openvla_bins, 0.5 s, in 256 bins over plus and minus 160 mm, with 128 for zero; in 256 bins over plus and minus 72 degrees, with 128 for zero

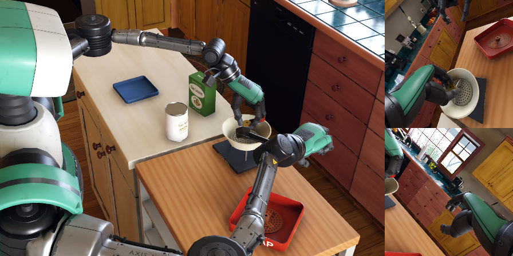R 285 59 1159, 38 50 78, 59 -78 22, 43, tips 15 18 125, 24 75 125, 7 75 125, -10 40 66, -22 40 59. L 151 -18 1352, 1 78 62, -94 -20 27, 12, tips 21 -33 123, 24 -63 125, 5 -57 124, -10 -43 56, -22 -41 51. Base. Camera 922, 0 -79 -61

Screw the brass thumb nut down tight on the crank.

128 128 128 128 128 128 113 128 128 128 128 128 128 128 128 128 128 128 128 128 128 128 128 128 128 128 155 149 0 129 130 130 128 128 128 128 126 129 128 128 128 128 128 128 128 128 128
